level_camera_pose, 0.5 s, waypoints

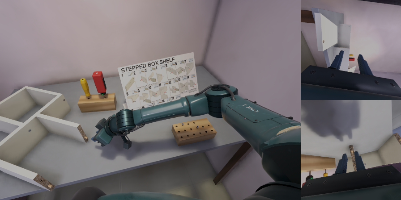R -223 504 336, -69 70 19, -30 -3 -95, 23. L -626 462 -8, -3 -1 100, 14 -99 -1, 44. Base. Head -22 42. Camera 581, 0 67 74, 100 0 0
R444626334431570519470497405023 L343616248497499600514401499044 B500500500 E500500

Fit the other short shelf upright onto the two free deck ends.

L339615244483500599501400500044
